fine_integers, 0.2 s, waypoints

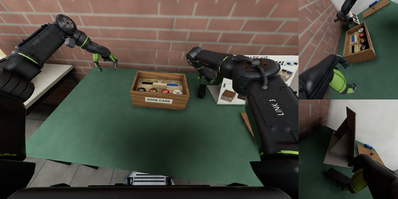R 623 -374 107, 12 -17 -98, -38 -92 11, 39, tips 15 11 125, 15 85 126, 6 44 74, -10 40 66, -21 39 59. L 603 233 221, 0 0 -100, -33 95 0, 60, tips 15 -9 124, 23 -84 125, 7 -84 125, -10 -40 66, -21 -39 60. Base. Head 0 49. Camera 103 0 528, 66 0 -75, 0 -100 0
62270,-37360,10742,29383,-5678,2210,3864,1513,1075,12457,1531,8521,12600,610,4357,7448,-982,3959,6585,-2091,3915,5928,60347,23303,22123,5181,-30970,-29,5953,1513,-942,12431,2337,-8393,12517,662,-8396,12508,-973,-3995,6580,-2139,-3888,5978,0,0,0,-25,8514

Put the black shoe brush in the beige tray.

62660,-37838,9925,29322,-5943,2303,4122,1519,804,12458,1539,8498,12598,610,4364,7522,-989,3937,6626,-2141,3922,5965,60327,23305,22140,5180,-30971,-24,5979,1516,-921,12429,2333,-8400,12515,658,-8388,12503,-974,-3998,6587,-2119,-3889,5987,0,7,6,-25,8514
